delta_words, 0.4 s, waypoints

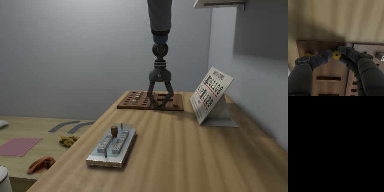R 76 289 895, 0 100 0, -99 0 16, 16, tips 0 -21 176, 15 14 178, -15 21 178. Base. Camera 1122, 0 27 96, 100 1 0

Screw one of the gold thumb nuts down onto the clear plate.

R left 18 up 41 near 31 ccw 16 close 15t500506498i500495498m500495498 B500500500
